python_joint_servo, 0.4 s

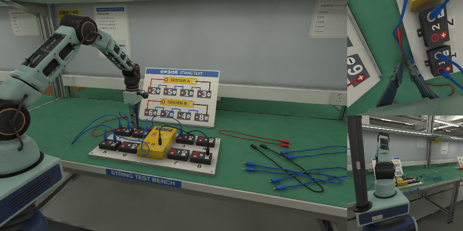R joints 11 47 10 81 -10 52 -92, 612 -49 877, 1 -1 -100, -100 -8 -1, 17. Torso joints 351. Base. Camera -314 -651 1357, 86 36 -37, 38 -92 -1
arm.servo_j([0.194, 0.825, 0.176, 1.420, -0.172, 0.904, -1.614])
arm.gripper.move(0.017)
torso.move(0.351)
base.move(0.000, 0.000, 0.000)

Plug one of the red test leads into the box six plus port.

arm.servo_j([0.192, 0.839, 0.174, 1.421, -0.175, 0.890, -1.612])
